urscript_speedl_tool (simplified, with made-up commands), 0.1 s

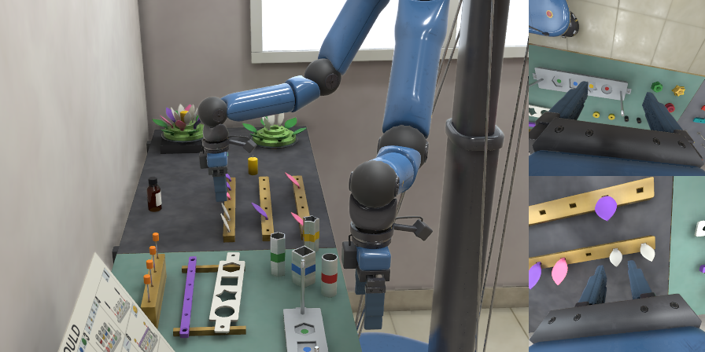R -123 809 1739, 6 100 1, 3 1 -100, 38. L 166 700 1051, 0 100 0, 2 0 -100, 94. Base. Camera 1729, -1 40 92, 100 1 0

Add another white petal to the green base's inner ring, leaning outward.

right: speedl(in_tool([-0.002, 0.002, 0.004, 0.00, 0.00, 0.00]), a=5)
right: rq_move(151)
left: speedl(in_tool([0.000, 0.000, 0.000, 0.00, 0.00, 0.00]), a=5)
left: rq_move(0)
set_base([0.000, 0.000, 0.00])
